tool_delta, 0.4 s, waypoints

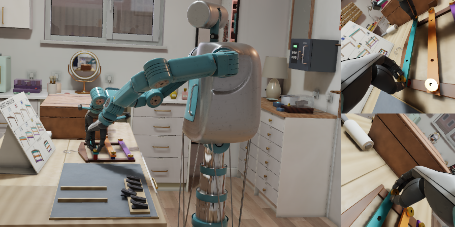R -371 471 2263, 0 100 0, -34 0 94, 16, tips 15 31 124, 24 61 125, 7 63 125. L -291 469 1954, 0 100 -1, 84 0 -55, 16, tips 14 -32 124, 24 -62 125, 6 -63 125. Base. Camera 530, 1 15 99, 100 -5 0

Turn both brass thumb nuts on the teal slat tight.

R499500498500500445505t500497500i500502500m500502500 L501499500499500451505t500503500i500497500m500497500 B500500500
